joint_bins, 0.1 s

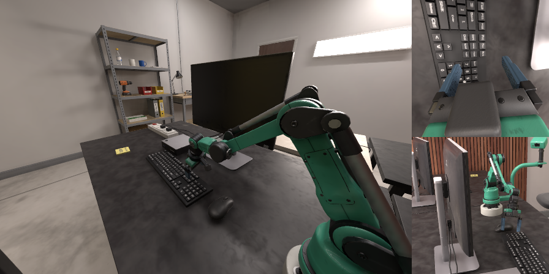R joints -2 36 127 -15 70 -2, 440 -27 85, 36 -23 -90, 8 -96 28, 76. Camera 66 275 424, 66 -65 -38, -70 -72 0

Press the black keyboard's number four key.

128 132 132 128 128 128 255
